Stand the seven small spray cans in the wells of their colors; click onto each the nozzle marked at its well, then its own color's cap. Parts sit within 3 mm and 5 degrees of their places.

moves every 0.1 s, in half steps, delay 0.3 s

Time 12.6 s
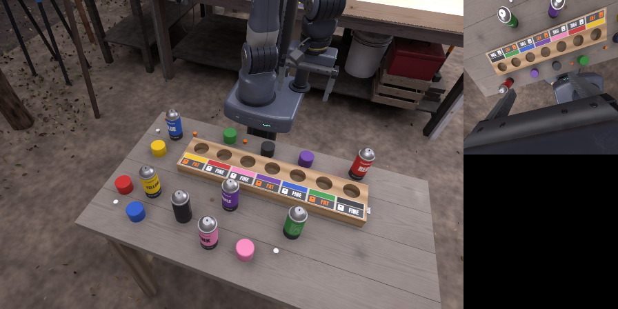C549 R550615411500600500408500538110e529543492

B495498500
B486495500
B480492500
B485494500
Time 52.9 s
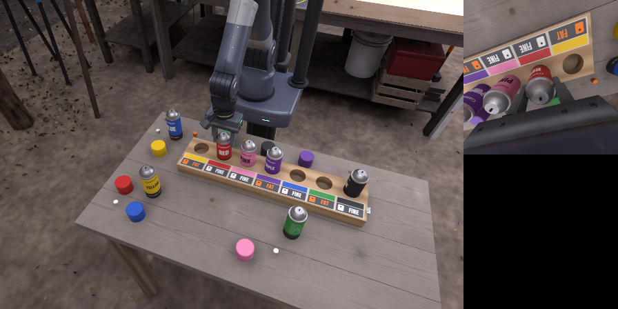C549 R498676424500600500408500538051e517549469

hold
hold
hold
hold
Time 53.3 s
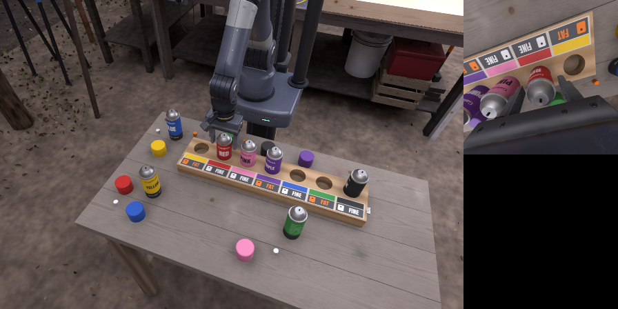C549 R498678423500600500408500538070e516550467

R499474503500500500504
R499448503
R498424501
R490414496
R462426481
R434452464
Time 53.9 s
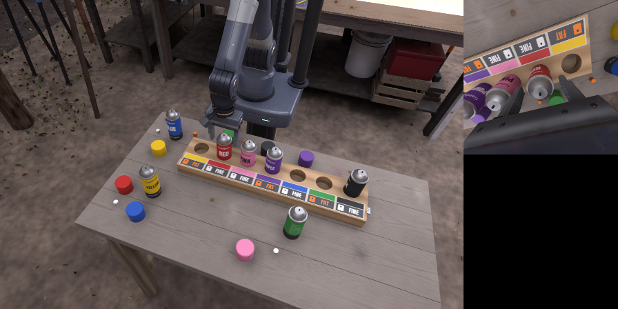C549 R498672424500600500408500538074e518548472

R419474455
R413484451
R413488451
R414490453
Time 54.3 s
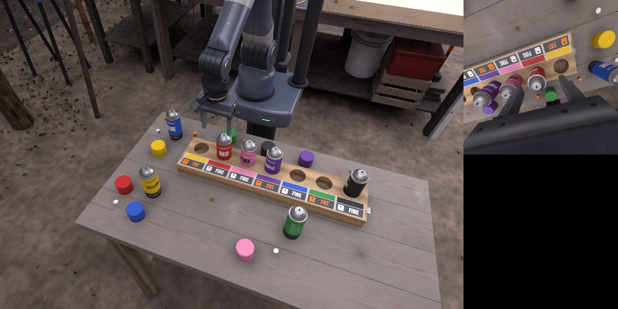C549 R490657419500600500408500538074e519546478

R412490453
R414492453
R413498451
R413506451
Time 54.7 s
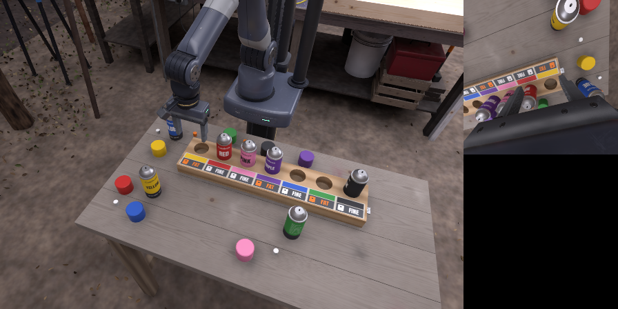C549 R471654409500600500408500538074e509551468

R419520455
R425536459
R448548471
R470554484
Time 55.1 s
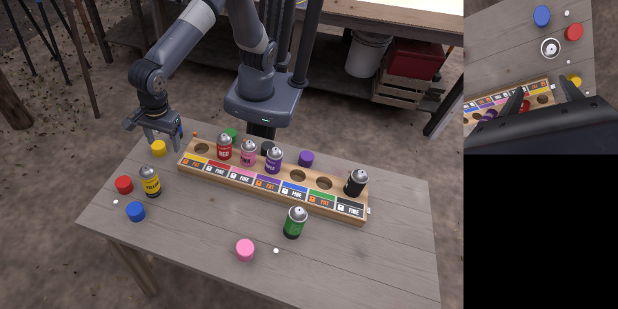C549 R452653398500600500408500538074e498559458

R486542493
R495528498
R499514503
R501504504
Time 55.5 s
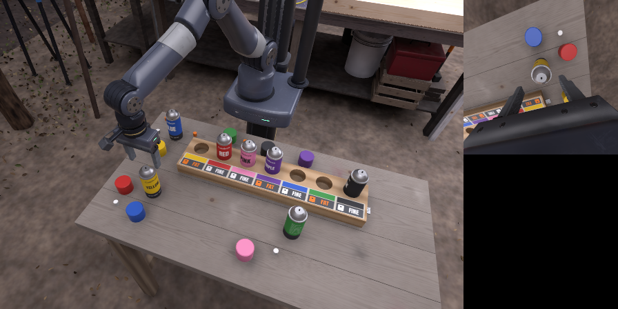C549 R439663391500600500408500538074e488570449

hold
hold
hold
hold
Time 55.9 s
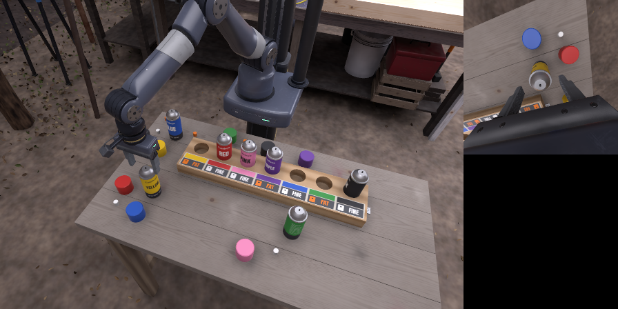C549 R438667390500600500408500538074e487571448

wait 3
R501500504
R501504504
R501508502
R501510502
R503510501
R501510502
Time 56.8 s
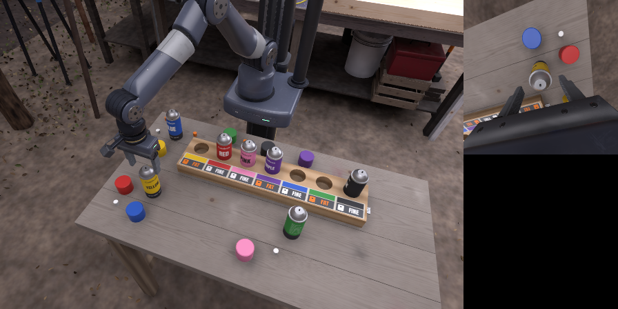C549 R439668391500600500408500538074e487571448

R501510502
R501510502
R501508502
R501508502
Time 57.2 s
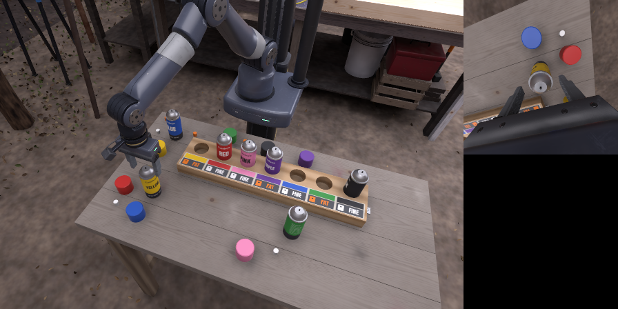C549 R439671391500600500408500538074e487572447

R501510502
R501512502
R501510502
R501510502
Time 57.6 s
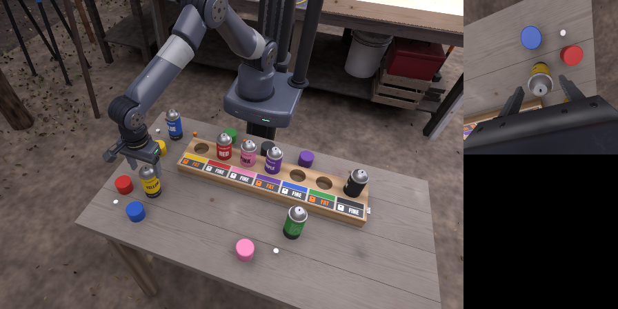C549 R439673390500600500408500538074e486573447

R501510502
R501510502
R501508502
R501508502
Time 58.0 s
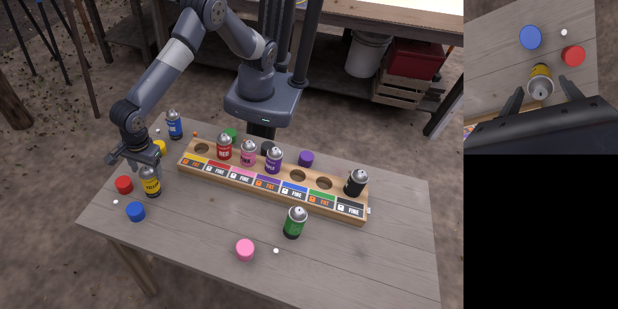C549 R439676390500600500408500538074e485574446

R501510502500500500468
R501508502
R501504502
hold
